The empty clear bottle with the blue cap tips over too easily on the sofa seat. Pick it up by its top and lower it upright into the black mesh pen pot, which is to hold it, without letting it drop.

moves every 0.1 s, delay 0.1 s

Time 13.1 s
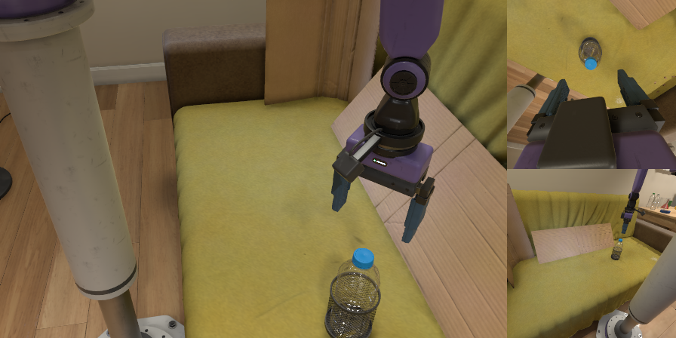C538 R542613366500600500582500442094e528490371

hold
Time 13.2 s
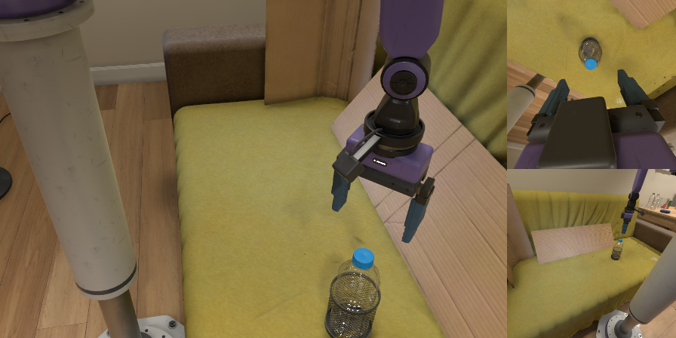C538 R542613366500600500582500442094e528490371

done
